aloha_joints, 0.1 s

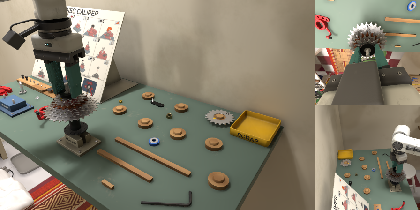R joints -106 63 98 122 -63 -98 -38, 580 205 153, 0 0 -100, 39 -92 0, 39. Torso joints 539. Base. Camera 363 -317 395, 60 63 -48, 71 -70 -2
[-1.857, 1.100, 1.713, 2.131, -1.101, -1.707, -0.672, 0.41, 0.539, 0.000, 0.000, 0.000]

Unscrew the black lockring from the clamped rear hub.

[-1.882, 1.005, 1.656, 2.137, -1.042, -1.800, -1.135, 0.31, 0.539, 0.000, 0.000, 0.000]
